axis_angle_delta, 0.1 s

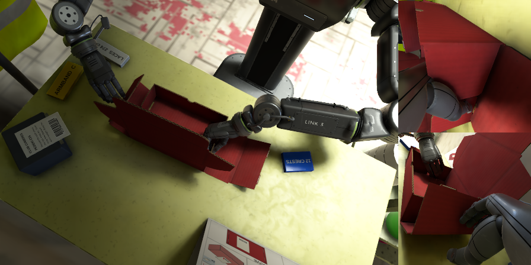R 569 -301 81, 1 32 -95, 50 82 28, 43, tips 12 11 104, 18 65 105, 3 68 105, -11 68 102, -23 69 92. L 566 4 19, 64 14 -76, -14 99 6, 0, tips 8 -34 103, 17 -43 105, 2 -43 103, -10 -42 101, -24 -41 92. Base. Camera 786 30 730, -33 -11 -94, -51 86 8

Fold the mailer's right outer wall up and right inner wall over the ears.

right position: -0.2 3.4 0.5; rotation: 0.37 -0.58 0.73 11.0; gripper: 4.5; thumb: 0.0 0.0 0.0; index: 0.1 0.5 0.0; middle: 0.0 0.0 0.0; ring: 0.0 0.0 0.0; little: 0.0 0.0 0.0
left position: 0.1 0.1 -0.6; rotation: -0.10 0.88 0.47 0.3; gripper: 0.0; thumb: 0.9 -4.0 -2.8; index: -0.2 2.7 -1.7; middle: 0.3 1.0 -0.5; ring: 0.0 0.2 -0.1; little: 0.0 0.0 0.1
base: 0.0 0.0 0.0
